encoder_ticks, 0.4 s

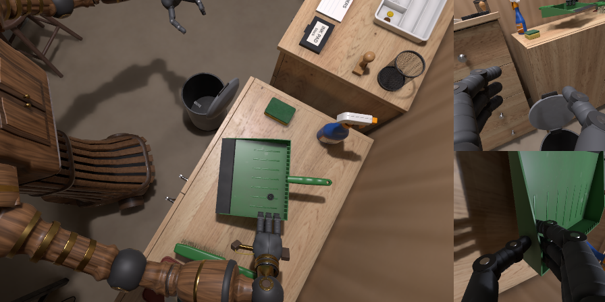R joints 41 36 57 69 -95 -82, 667 -436 899, 29 60 -75, 23 71 66, 0, tips 0 -6 143, 23 9 147, 0 9 147, -23 11 146. L joints 16 34 63 116 -75 -23, 613 340 838, 49 -86 -16, -85 -43 -30, 83, tips 0 56 146, 23 -45 147, 0 -45 147, -23 -45 147. Torso joints 710. Camera 567 -364 1740, 4 19 -98, 97 -26 -1
2514,2462,2701,2831,967,1113,0,0,-6,143,23,9,147,0,9,147,-23,11,146,2225,2436,2763,3362,1199,1790,83,0,56,146,23,-45,147,0,-45,147,-23,-45,147,710

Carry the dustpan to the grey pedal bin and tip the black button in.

2574,2345,2646,2748,882,1000,0,0,16,131,23,-9,138,0,-10,138,-23,-6,139,2265,2490,2854,3300,1121,1780,52,0,41,145,23,-27,147,0,-27,147,-23,-27,147,710
